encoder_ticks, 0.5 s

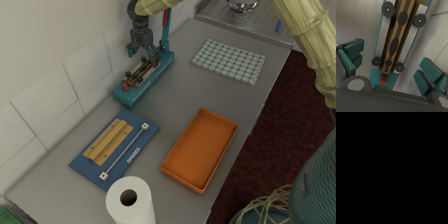R joints 138 9 -16 83 5 -55 88, 824 -456 116, -1 0 -100, 95 -33 -1, 112. Torso joints 605. Base. Camera 520 365 832, 15 -60 -78, -97 -23 -1
3614,2146,1862,2992,2110,1425,3051,112,605,0,0,2048

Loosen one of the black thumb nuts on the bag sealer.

3577,2149,1869,3004,2119,1473,3046,112,605,0,0,2048
